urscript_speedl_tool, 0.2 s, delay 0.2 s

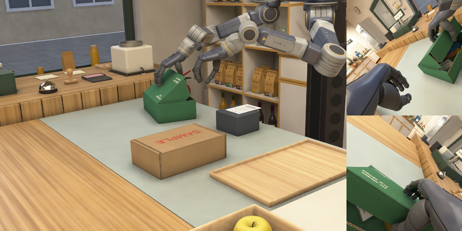R -35 412 1864, -10 99 -3, -95 -11 -29, 77, tips 15 2 125, 21 93 125, 4 94 125, -12 91 122, -27 92 108. L 97 347 1617, -25 97 6, 94 26 -22, 12, tips 15 -33 124, 21 -60 125, 4 -60 125, -13 -61 122, -28 -63 110. Base. Camera 1338, -1 28 96, 100 5 0

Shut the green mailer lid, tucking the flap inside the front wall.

speedl(in_tool([0.001, -0.039, 0.021, -0.30, -0.03, -0.02]), a=5) # right
rq_move(96) # right
set_thumb([-0.002, -0.018, -0.001]) # right
set_index([0.001, 0.015, -0.001]) # right
set_middle([0.000, 0.009, 0.000]) # right
set_ring([0.000, 0.006, 0.000]) # right
set_little([0.000, 0.012, -0.002]) # right
speedl(in_tool([-0.001, -0.001, 0.001, 0.00, 0.00, 0.00]), a=5) # left
rq_move(221) # left
set_thumb([0.000, 0.000, 0.000]) # left
set_index([0.000, 0.000, 0.000]) # left
set_middle([0.000, 0.000, 0.000]) # left
set_ring([0.000, 0.000, 0.000]) # left
set_little([0.000, 0.000, 0.000]) # left
set_base([0.000, 0.000, 0.00])
